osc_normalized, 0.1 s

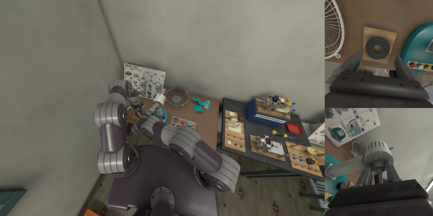R 471 109 215, 89 -45 -1, -5 -12 99, 39. L 498 281 80, -1 0 -100, -21 -98 1, 94. Base. Camera 12 11 901, 54 6 -84, 12 -99 0

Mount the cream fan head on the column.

[-0.052, 0.025, 0.000, 0.000, 0.000, 0.000, 0.16, -0.002, 0.004, -0.001, 0.000, 0.000, 0.000, -0.99, 0.000, 0.000, 0.000]
